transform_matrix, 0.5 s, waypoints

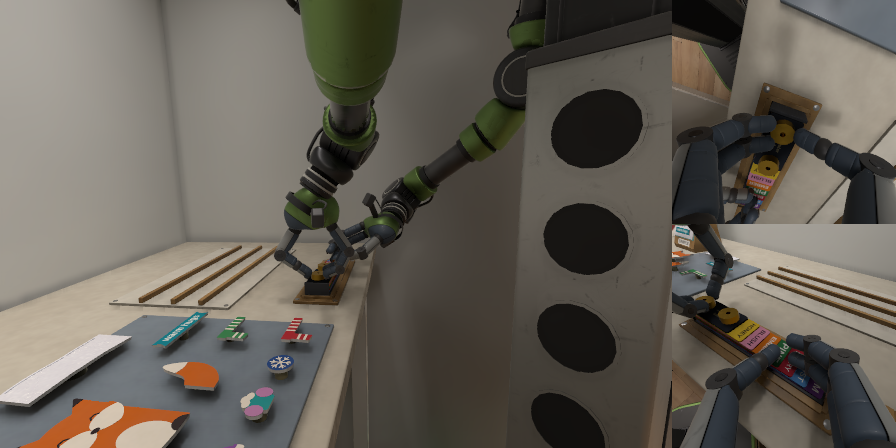R 337 62 33, 24 88 -42, 97 -19 17, 7, tips 0 -13 146, 12 11 147, -12 11 147. L 244 171 32, -2 -4 -100, 51 86 -5, 17, tips 0 18 129, 12 -16 131, -12 -16 131. Base. Camera -231 466 218, 80 -57 -17, -58 -81 -3
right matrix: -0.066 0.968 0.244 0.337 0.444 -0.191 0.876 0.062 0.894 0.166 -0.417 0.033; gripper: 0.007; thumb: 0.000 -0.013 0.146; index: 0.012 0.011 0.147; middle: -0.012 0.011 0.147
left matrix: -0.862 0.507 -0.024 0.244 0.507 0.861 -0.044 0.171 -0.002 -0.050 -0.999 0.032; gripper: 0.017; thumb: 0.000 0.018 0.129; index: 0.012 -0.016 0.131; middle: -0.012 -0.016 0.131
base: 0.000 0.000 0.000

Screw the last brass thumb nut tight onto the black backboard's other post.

right matrix: -0.057 0.969 0.239 0.336 0.449 -0.189 0.873 0.062 0.892 0.157 -0.425 0.029; gripper: 0.005; index: 0.012 0.010 0.146; middle: -0.012 0.008 0.145
left matrix: -0.795 0.606 -0.038 0.245 0.607 0.793 -0.047 0.170 0.002 -0.061 -0.998 0.031; gripper: 0.000; thumb: 0.000 0.007 0.123; index: 0.012 -0.004 0.125; middle: -0.012 -0.004 0.125
